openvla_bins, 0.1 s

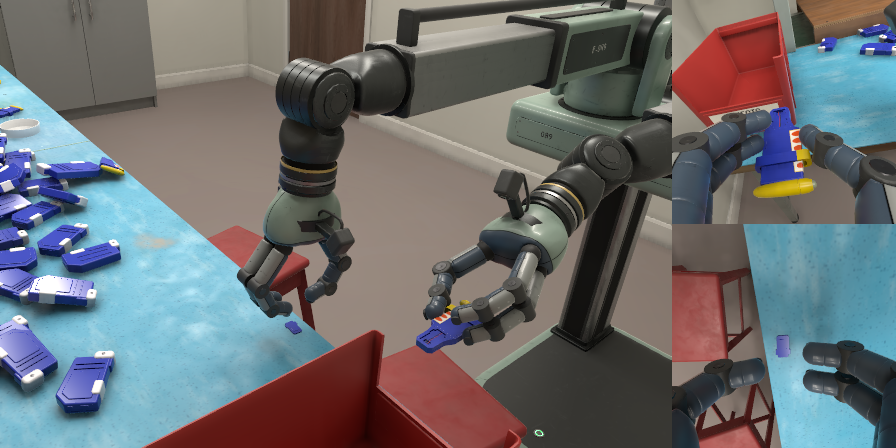R -47 94 667, -11 90 41, -80 17 -57, 26, tips 0 -22 129, 12 21 130, -12 21 130. L 112 85 551, -71 60 -37, -56 -17 81, 25, tips 0 21 145, 12 -18 146, -12 -24 147. Camera 434, 4 -88 -48

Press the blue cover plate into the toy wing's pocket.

127 131 130 128 130 129 53 128 128 128 128 128 128 128 128 128 128 128 128 128 128 128 19 128 128 128 128 128 128 128 128 128
